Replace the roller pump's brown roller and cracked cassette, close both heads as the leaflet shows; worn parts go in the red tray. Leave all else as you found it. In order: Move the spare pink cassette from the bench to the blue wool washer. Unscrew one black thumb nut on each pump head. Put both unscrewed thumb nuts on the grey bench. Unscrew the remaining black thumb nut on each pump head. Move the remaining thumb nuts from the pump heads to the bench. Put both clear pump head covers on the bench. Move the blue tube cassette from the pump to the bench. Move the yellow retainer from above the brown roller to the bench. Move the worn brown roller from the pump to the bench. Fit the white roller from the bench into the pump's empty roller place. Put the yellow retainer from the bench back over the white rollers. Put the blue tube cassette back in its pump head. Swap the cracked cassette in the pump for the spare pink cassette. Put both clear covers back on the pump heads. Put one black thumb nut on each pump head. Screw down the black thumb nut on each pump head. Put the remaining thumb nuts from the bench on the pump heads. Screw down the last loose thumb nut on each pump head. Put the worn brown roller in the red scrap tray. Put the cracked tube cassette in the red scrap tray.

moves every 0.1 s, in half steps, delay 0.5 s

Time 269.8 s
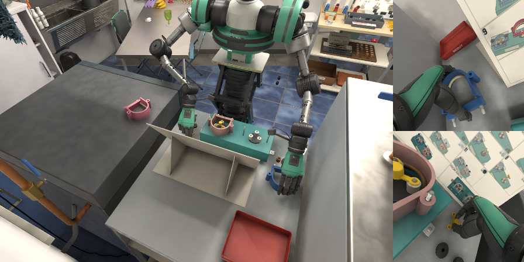C548 R487706435500600500483500401004t515532624i516558625m506544572r490540564l479539558e447645531 L580703367500600499532501595096t514515621i521391621m504397626r488398621l472398603e627660465

R554412488502494501500e512482453
R566424484500492500500e521486447
R580442481500492500500r499501499
R592462479500492500500
R598484478500490500500
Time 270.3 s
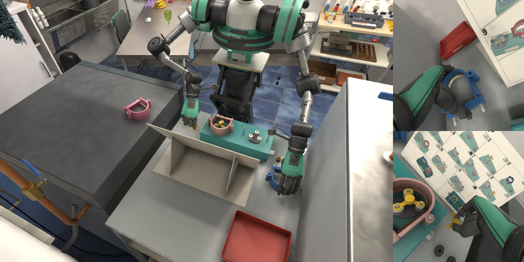C548 R493689433500600500485500401004t515532625i516559626m506544568r491540561l479540555e446641527 L580703367500600499532501595096t515512622i521388620m505395625r488398621l472398603e627659465

R602496475500490500500
R602500475500490500500e564500441 Lt499490501m501511501
R602500475499490502500e567496444
R601500477499490502500e571496449
R601500477498490499500e574494456 Lt497492501m500512501
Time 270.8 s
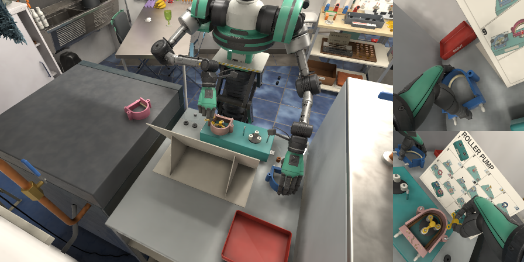C548 R514673428500600500492500400004t515532625i516559626m506544567r490541559l478540554e453638513 L580703367500600499532501595096t515512623i521388620m504395625r488398621l472398603e627659465

R602500475498490499500
R594508476498492499500e571484464
R582526480498492499500e557476467
R558538486e536472475
R529540492e518478485
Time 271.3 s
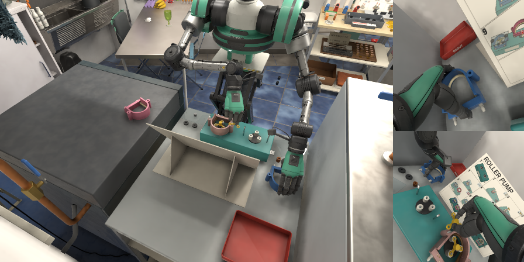C548 R541674421499600501502501400004t515532625i516559626m506544567r490541559l478540554e471638498 L580703367500600499532501595096t516511623i521388620m504395625r488398621l472398603e627660465

R508530495498498499500e504486493
R500514500
hold
hold
hold
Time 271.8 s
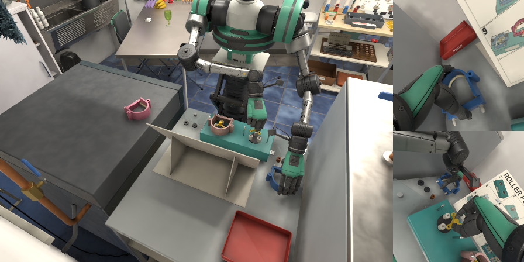C548 R562679416500600500508500400004t515532625i516559626m506544567r490541559l478540554e487633488 L580703367500600499532501595096t514512622i521390621m504396625r488398621l472398603e627659465

R500500500 Lt499490502i500507503m501509501
R500502500500502500500
R502506501
R502508501
R500508500
R500508500
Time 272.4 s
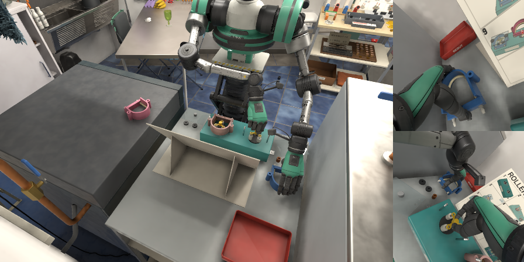C548 R562682416500600500509500400004t515532625i516559626m506544567r490541559l478540554e488631488 L580703367500600499532501595096t514513622i521390621m504397626r488398621l472398603e627659465

R500510500
R500510500
R500508500
hold
R500500500 Lt500490502
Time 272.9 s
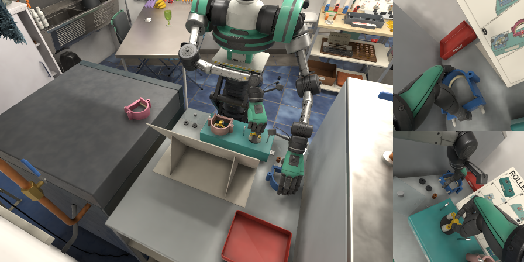C548 R563684416500600500508500400004t515532625i516559626m506544567r490541559l478540554e488632488 L580703367500600499532501595096t514513622i521390621m504397626r488398621l472398603e627659465

hold
hold
Rt502506498i500495499
hold
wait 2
R499500502t501503499i501498499
